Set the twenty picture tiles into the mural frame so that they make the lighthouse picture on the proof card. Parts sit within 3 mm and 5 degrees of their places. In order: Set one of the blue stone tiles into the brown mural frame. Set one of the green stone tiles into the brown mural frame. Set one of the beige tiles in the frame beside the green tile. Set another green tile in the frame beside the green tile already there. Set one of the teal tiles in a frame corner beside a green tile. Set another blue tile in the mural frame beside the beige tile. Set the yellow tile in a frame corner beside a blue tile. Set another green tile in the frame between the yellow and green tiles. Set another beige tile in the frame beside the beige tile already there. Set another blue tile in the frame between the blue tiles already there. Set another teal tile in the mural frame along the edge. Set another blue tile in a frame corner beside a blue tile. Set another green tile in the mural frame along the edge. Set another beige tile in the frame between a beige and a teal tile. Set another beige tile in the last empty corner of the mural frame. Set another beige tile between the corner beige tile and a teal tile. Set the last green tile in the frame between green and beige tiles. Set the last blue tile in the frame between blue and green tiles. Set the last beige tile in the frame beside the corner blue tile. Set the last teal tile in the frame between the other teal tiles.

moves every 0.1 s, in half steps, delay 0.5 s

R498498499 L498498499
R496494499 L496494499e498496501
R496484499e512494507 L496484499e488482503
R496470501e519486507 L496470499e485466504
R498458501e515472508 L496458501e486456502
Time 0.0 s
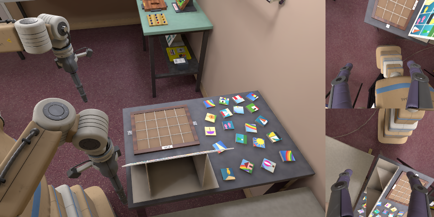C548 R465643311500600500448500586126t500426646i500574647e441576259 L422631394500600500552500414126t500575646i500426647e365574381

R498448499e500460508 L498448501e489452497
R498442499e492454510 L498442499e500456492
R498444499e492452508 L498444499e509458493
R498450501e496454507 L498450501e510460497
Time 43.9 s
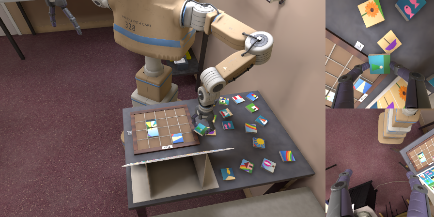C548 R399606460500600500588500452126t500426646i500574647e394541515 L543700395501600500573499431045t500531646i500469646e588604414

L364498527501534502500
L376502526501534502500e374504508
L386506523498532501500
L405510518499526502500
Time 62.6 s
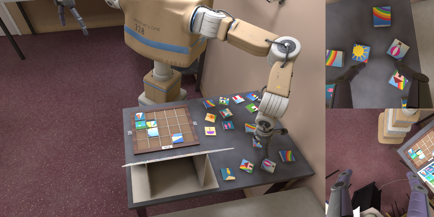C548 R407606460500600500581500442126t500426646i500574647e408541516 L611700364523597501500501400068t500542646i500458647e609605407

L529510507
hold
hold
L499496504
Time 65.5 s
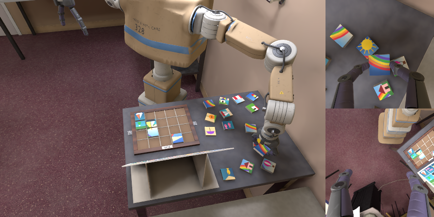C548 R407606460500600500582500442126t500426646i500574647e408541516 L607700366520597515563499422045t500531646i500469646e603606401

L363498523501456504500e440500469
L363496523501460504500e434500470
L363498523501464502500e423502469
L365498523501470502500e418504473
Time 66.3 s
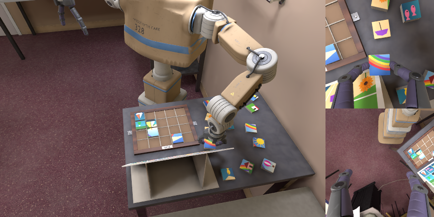C548 R407606460500600500582500442126t500426646i500574647e408541516 L550700374503597524599499488045t500531646i500469646e582605389

L383506520501490502500
L403510516
L425512512498496501500
L453508509
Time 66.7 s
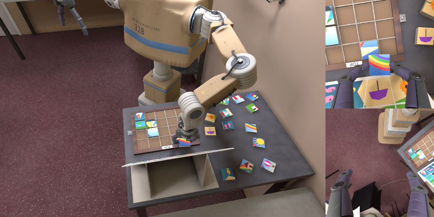C548 R407606460500600500581500442126t500426646i500574647e408541516 L522700378499597524600499508045t500531646i500469646e564606384

L473504507
L491500505
hold
hold
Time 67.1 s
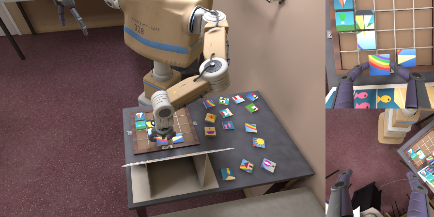C548 R407606460500600500582500442126t500426646i500574647e408541516 L497702381497597525599499515045t500531646i500469646e543610385

hold
hold
hold
L502498501
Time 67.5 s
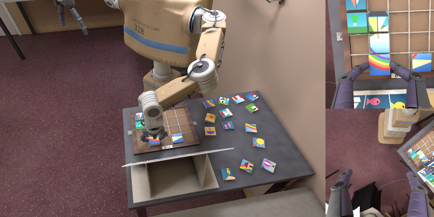C548 R407606461500600500582500442126t500426646i500574647e408541516 L490704382497597524599499516045t500531646i500469646e536612386

hold
L503496503
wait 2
L502506501
L504514501
L504514501
L502508501
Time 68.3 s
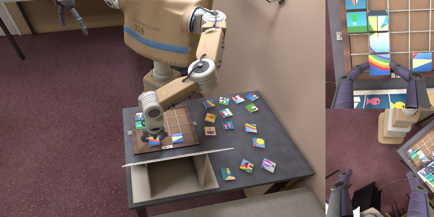C548 R407606460500600500581500442126t500426646i500574647e408541516 L490704382496597524599500516045t500531646i500469646e537612386

L501504502
L501502504
hold
hold
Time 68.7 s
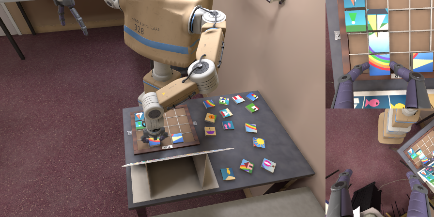C548 R407606461500600500581500442126t500426646i500574647e408541516 L491706382496597524599500516045t500531646i500469646e536613386

hold
L501498502t500494499i500509499
Lt500499500i500501500
L501490504t500502500i500498500
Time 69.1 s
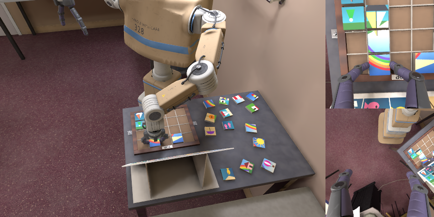C548 R407606461500600500581500442126t500426646i500574647e408541516 L491708381496597524599500516045t500531646i500469646e536614387

L505482503t500504500i500496500
L521474502t500511500i500490500
L542470503t500511500
L573470501500498500500t500507500i500494500e570474485
L599474500499496498500
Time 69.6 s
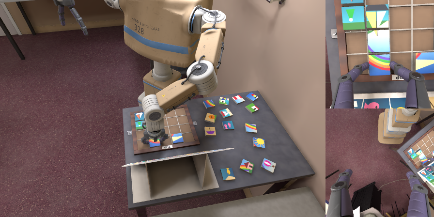C548 R407606461500600500581500442126t500426646i500574647e408541516 L491708381496597524599500516047t500531646i500468647e536614387

L620482500499492498500
L631490501499488496500
L635494500498484494500
L637496500498480494500
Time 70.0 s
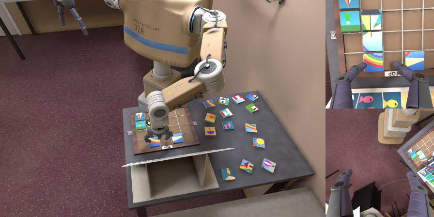C548 R407606461500600500582500442126t500426646i500574647e408541516 L496703382496597524599500517066t500542646i500459647e542611385

L633496501496476493500
L635496500495470491500
L635496500493466491500
L635498502493464491500
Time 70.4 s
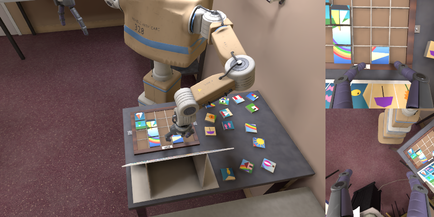C548 R407606460500600500582500442126t500426646i500574647e408541516 L522700381496597522597499524068t500543646i500459647e565608384

L637498502492458492500
L635498500491454490500
L633498501491450490500
L635500500489446491500
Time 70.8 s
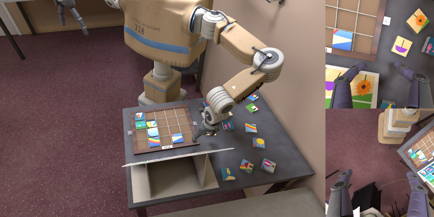C548 R407606460500600500581500442126t500426646i500574647e408541516 L551700381497598519591495542068t500543646i500459647e590606393

Re503500495 L629506502490444492500e545502564
L615512502490448494500
L594516501490454494500
L573516503490464494500
